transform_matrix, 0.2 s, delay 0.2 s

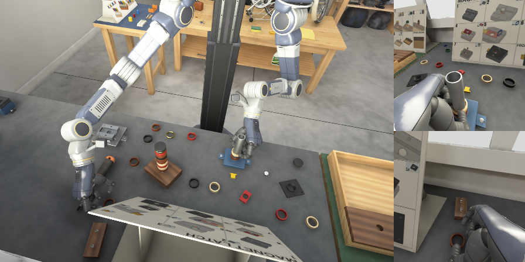R 686 -377 30, 13 50 -85, 97 -25 0, 26, tips 17 19 106, 17 75 107, 6 43 74, -10 40 66, -22 39 60. L 484 38 49, 26 -44 -86, -90 -43 -5, 18, tips 17 -23 106, 17 -68 108, 6 -43 68, -10 -42 60, -22 -40 54. Base. Camera 953 -118 703, -65 1 -76, -4 100 5
right matrix: 0.213 0.968 0.134 0.686 0.827 -0.252 0.503 -0.377 0.521 0.004 -0.854 0.030; gripper: 0.026; thumb: 0.017 0.019 0.106; index: 0.017 0.075 0.107; middle: 0.006 0.043 0.074; ring: -0.010 0.040 0.066; little: -0.022 0.039 0.060
left matrix: 0.350 -0.901 0.257 0.484 -0.785 -0.432 -0.443 0.038 0.510 -0.046 -0.859 0.049; gripper: 0.018; thumb: 0.017 -0.023 0.106; index: 0.017 -0.068 0.108; middle: 0.006 -0.043 0.068; ring: -0.010 -0.042 0.060; little: -0.022 -0.040 0.054
base: 0.000 0.000 0.000

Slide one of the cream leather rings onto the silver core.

right matrix: 0.213 0.968 0.134 0.687 0.827 -0.252 0.503 -0.377 0.521 0.003 -0.854 0.030; thumb: 0.017 0.018 0.106; index: 0.017 0.074 0.107; middle: 0.006 0.043 0.075; little: -0.021 0.039 0.060
left matrix: 0.351 -0.900 0.258 0.484 -0.785 -0.433 -0.443 0.038 0.511 -0.047 -0.858 0.039; gripper: 0.024; thumb: 0.017 -0.019 0.106; index: 0.016 -0.074 0.108; little: -0.022 -0.040 0.055
